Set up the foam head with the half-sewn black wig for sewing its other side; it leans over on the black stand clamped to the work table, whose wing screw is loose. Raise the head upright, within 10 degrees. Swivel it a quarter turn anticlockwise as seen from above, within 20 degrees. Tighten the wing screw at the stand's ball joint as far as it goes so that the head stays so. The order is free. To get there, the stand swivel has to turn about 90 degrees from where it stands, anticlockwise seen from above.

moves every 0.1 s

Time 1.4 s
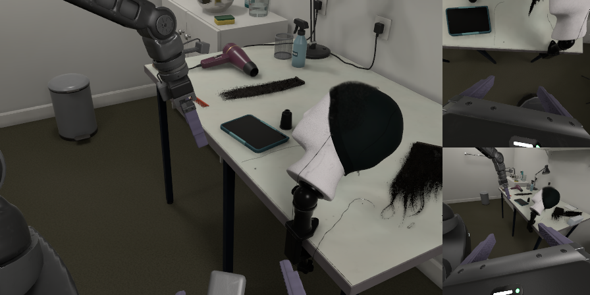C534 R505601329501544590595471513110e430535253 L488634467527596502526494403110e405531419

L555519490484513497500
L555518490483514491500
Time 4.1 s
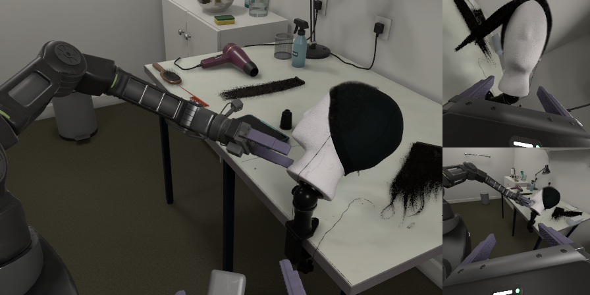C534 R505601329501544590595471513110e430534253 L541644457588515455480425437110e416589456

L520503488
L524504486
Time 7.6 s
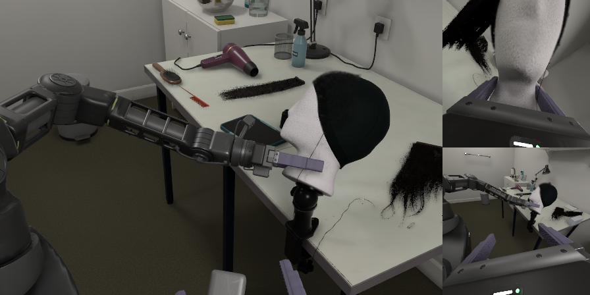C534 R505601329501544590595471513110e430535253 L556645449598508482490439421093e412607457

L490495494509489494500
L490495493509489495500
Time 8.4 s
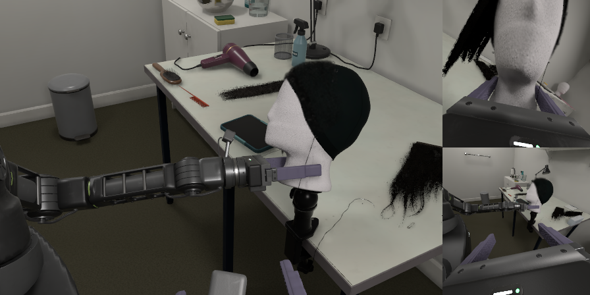C534 R505601329501544590595471513110e430534253 L551641447599497515513462409092e400656433

L494498493508491499500e498499501
L495499493509490499500e501499502
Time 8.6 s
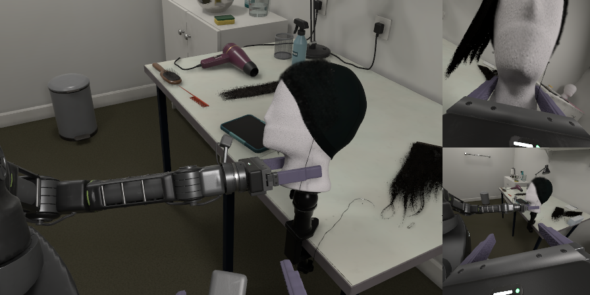C534 R505601329501544590595471513110e430534253 L550641446597495523520467408092e400656433

L495498492510488499500e504499502
L496498492511487500500e508499501
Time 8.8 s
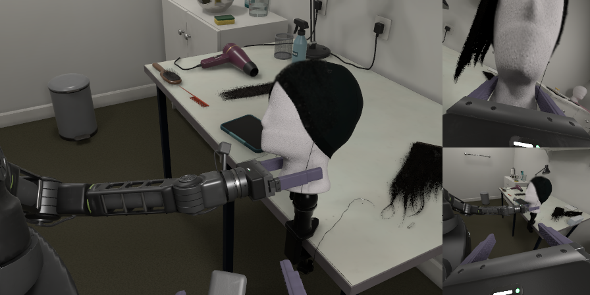C534 R505601329501544590595471513110e430535253 L549640445594491532529475408092e401656433

L497499491511487501500e511498501
L498499491511487501500e515498501
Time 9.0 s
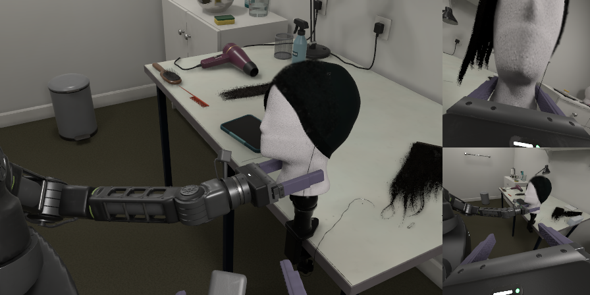C534 R505601329501544590595471513110e430534253 L548640444591489540538482409092e403656432

L499499491511487501500e518498501
L500500492511488502500e521497501
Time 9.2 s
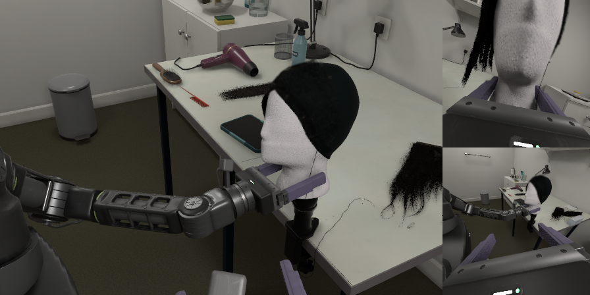C534 R505601329501544590595471513110e430534253 L548640442587486548547490412092e407656432

L500500492510488503500e523495501
L501500493509489502500e523493502
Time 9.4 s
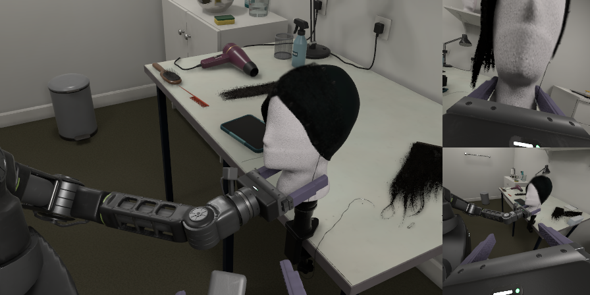C534 R505601329501544590595471513110e430535253 L548639441582484554555497416092e412655433

L501501494507492502500e520491504
L502501496505495502500e516491504
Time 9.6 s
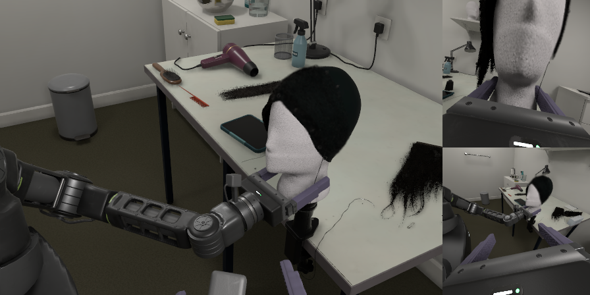C534 R505601329501544590595471513110e430535253 L548639440579482558559502419092e416653434

L501501497503496501500e512493503
hold
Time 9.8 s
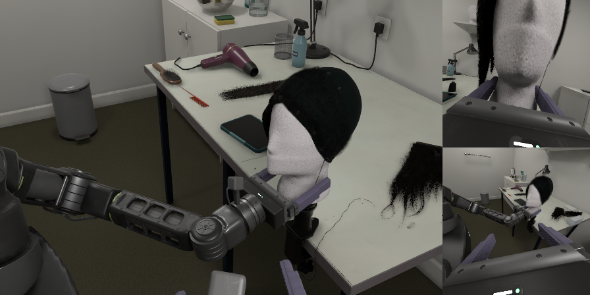C534 R505601329501544590595471513110e430534253 L548639440578481560561504421092e418652435

L501501499
hold
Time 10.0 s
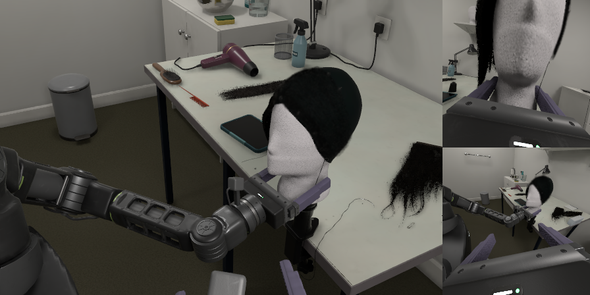C534 R505601329501544590595471513110e430534253 L548639440578481560561504421092e419651435

hold
hold
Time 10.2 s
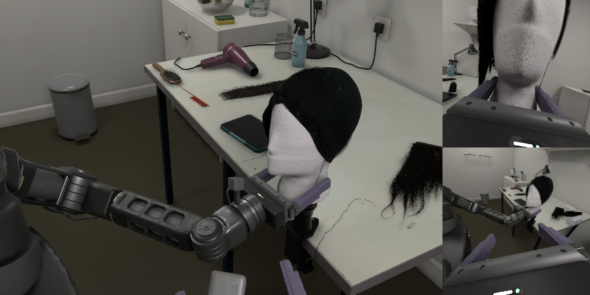C534 R505601329501544590595471513110e430534253 L548639440578481560561504421092e419651435

hold
hold
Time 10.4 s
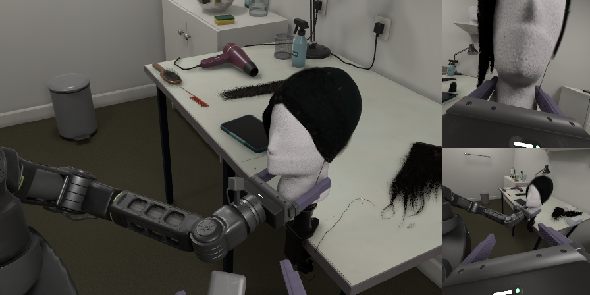C534 R505601329501544590595471513110e430534253 L548639440578481560561504421092e419651435

hold
hold
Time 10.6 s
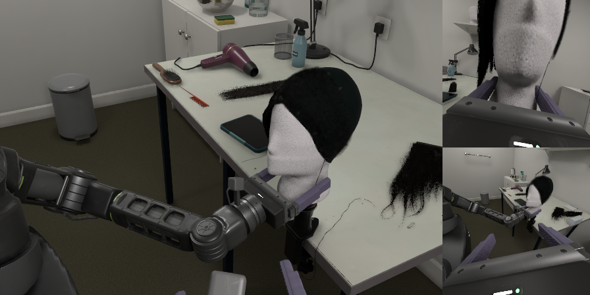C534 R505601329501544590595471513110e430534253 L548639440578481560561504421092e419651435

hold
hold
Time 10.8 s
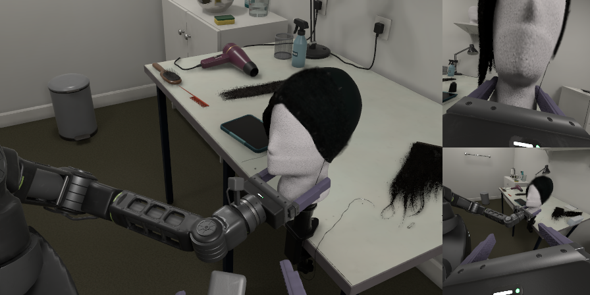C534 R505601329501544590595471513110e430534253 L548639440578481560561504421092e419651435

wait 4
L500500500
hold
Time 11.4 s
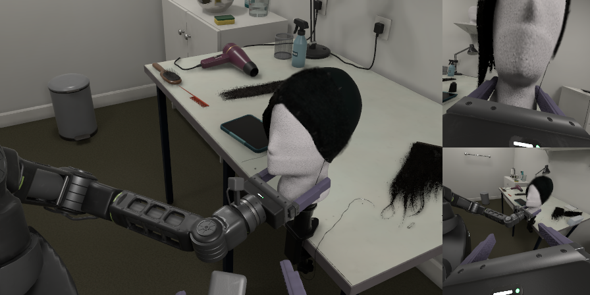C534 R505601329501544590595471513110e430534253 L548639440578481560561504421092e419651435

hold
hold
L499499500
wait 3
L499499500500500500514
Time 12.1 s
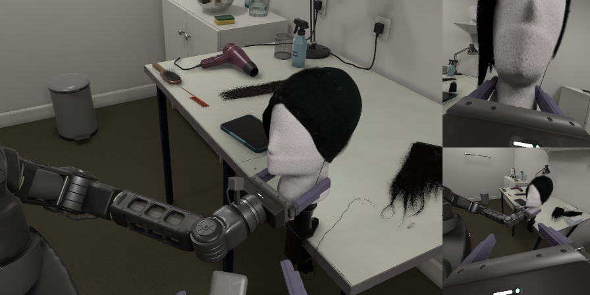C534 R505601329501544590595471513110e430534253 L548639440578481560561504421092e418651435

hold
hold
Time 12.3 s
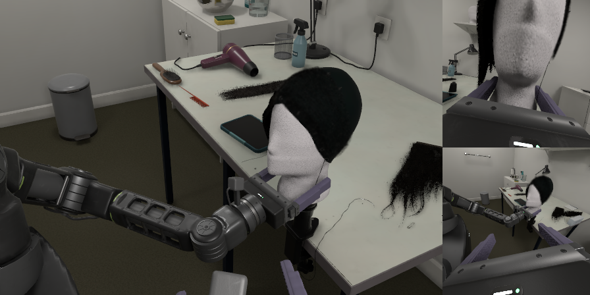C534 R505601329501544590595471513110e430534253 L548639440578481560561504421097e418651435

hold
hold
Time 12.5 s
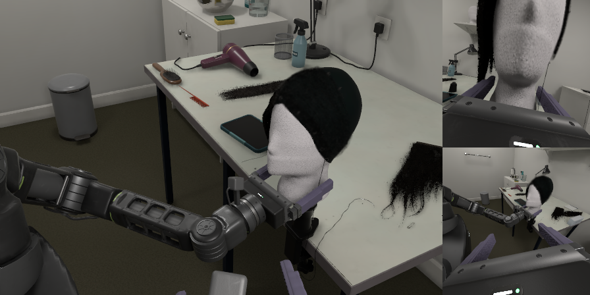C534 R505601329501544590595471513110e430534253 L548639440578481560561504421106e418651435

hold
L499500499
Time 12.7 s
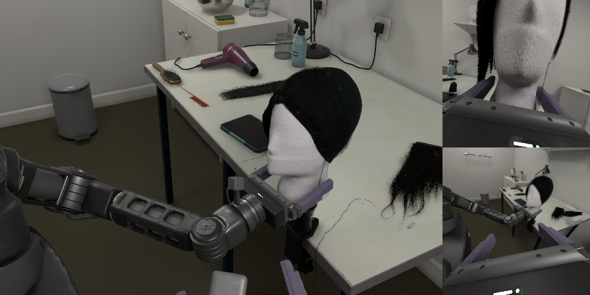C534 R505601329501544590595471513110e430534253 L548639440578481560561504421106e418651435

L492502493e499495505
L482505485e495493508
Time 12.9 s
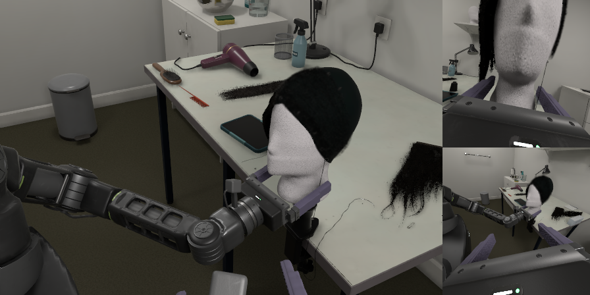C534 R505601329501544590595471513110e430534253 L546640438578481560561504421106e418650436

L469509477498501498500e484501504
L458512471495502495460e471513495
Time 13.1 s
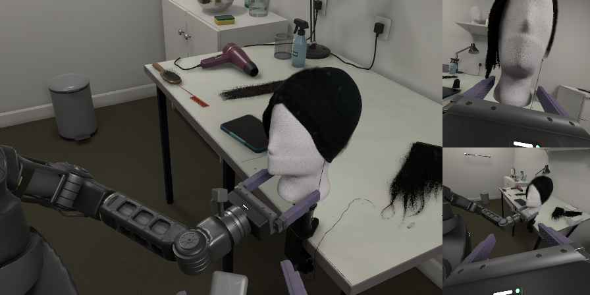C534 R505601329501544590595471513110e430534253 L538643432578481559560501420106e415650437

L462516479485508486460e463517491
L475520494472514475460
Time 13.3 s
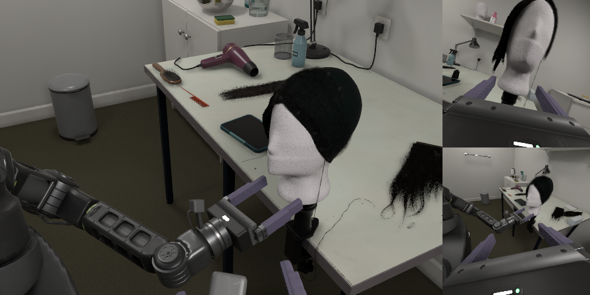C534 R505601329501544590595471513110e430534253 L531646428580478556553482417097e407654435

L486525504464519472460
L493527508462521474460
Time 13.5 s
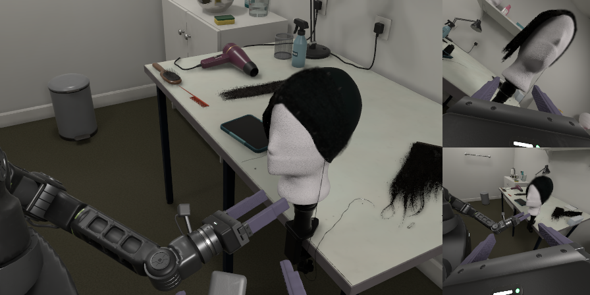C534 R505601329501544590595471513110e430535253 L529652430583476550533449420079e400655434

L497523509466519479460e489488511
L500517507471516485460e498485514
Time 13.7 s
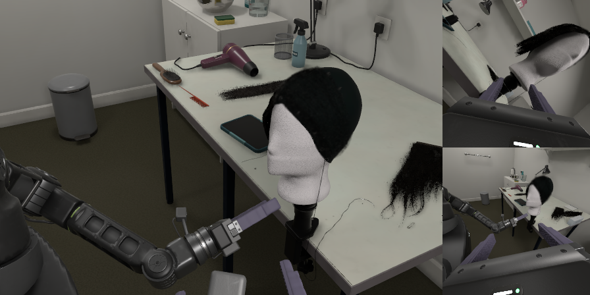C534 R505601329501544590595471513110e430535253 L528657431586474544514428432061e397653436

L503510505479511491460
L502506503487507496460e491505494
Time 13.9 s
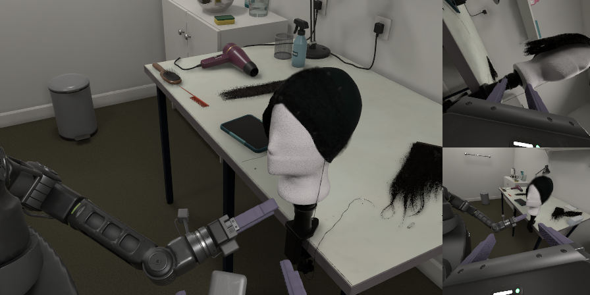C534 R505601329501544590595471513110e430534253 L529659432588475541505419442043e396651438

L501503501493503498500e489510490
hold
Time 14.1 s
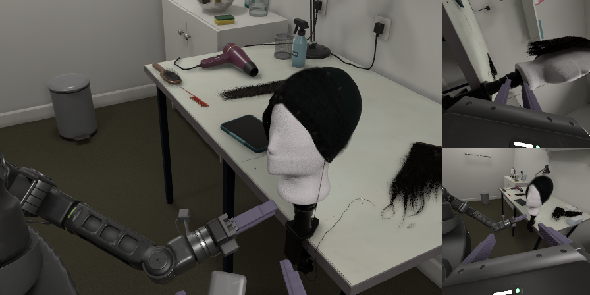C534 R505601329501544590595471513110e430534253 L529660432588476541503416445025e394653435

L500499500500500500500
hold
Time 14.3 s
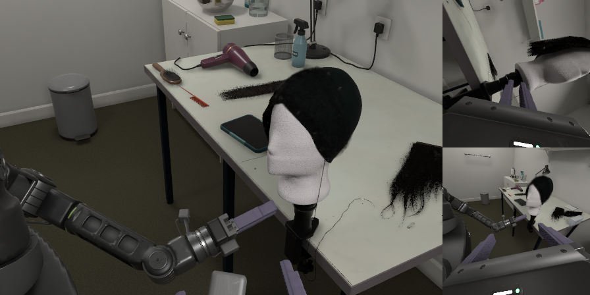C534 R505601329501544590595471513110e430535253 L529659433588476541503417445017e394653435

hold
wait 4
L500500501e498502497
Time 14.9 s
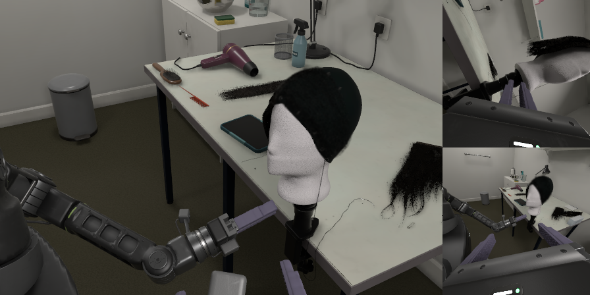C534 R505601329501544590595471513110e430535253 L529659433588476541503417445017e394653435

Le497502497
hold
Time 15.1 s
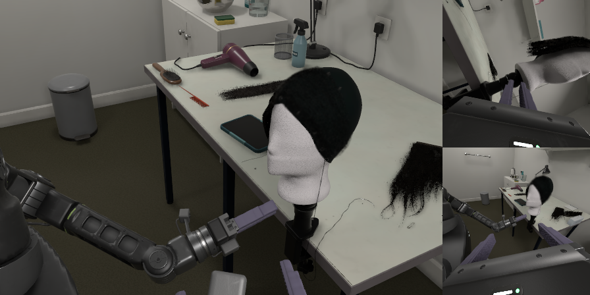C534 R505601329501544590595471513110e430534253 L529659433588476541503417445017e393654434

hold
L507498503
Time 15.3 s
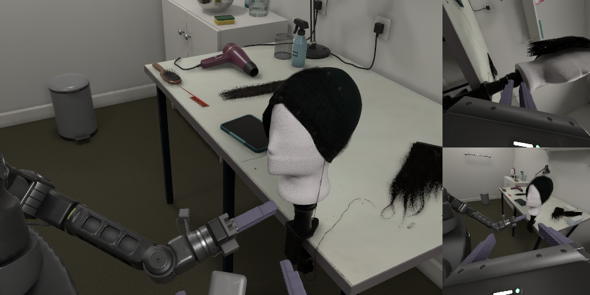C534 R505601329501544590595471513110e430534253 L530659433588476541503417445017e393654434

L515497506e510503498
L517496506500501500500e511503498
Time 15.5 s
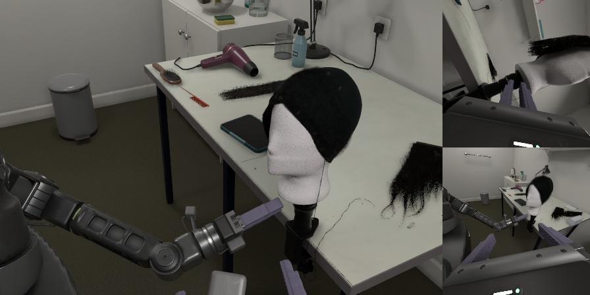C534 R505601329501544590595471513110e430534253 L534659435588476541503417445017e396654434

L516496506
L513495506
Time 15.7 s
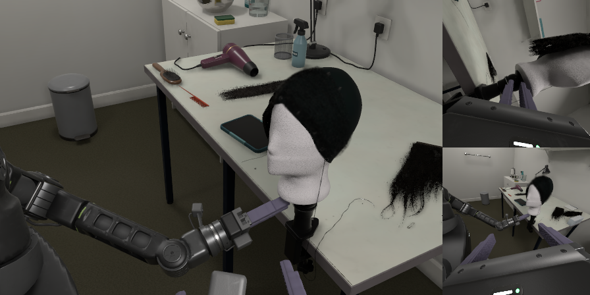C534 R505601329501544590595471513110e430534253 L537658436588476540502417445017e398655434

L509496504
L506497502
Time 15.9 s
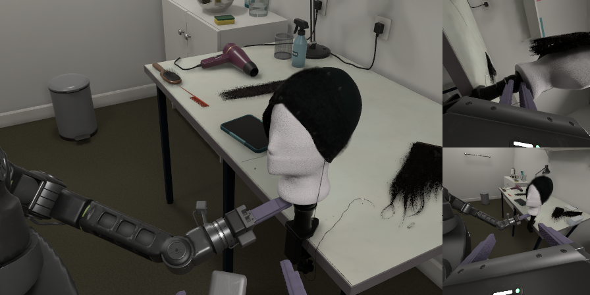C534 R505601329501544590595471513110e430534253 L539657437588476540502417445017e400654434

L504498502
hold
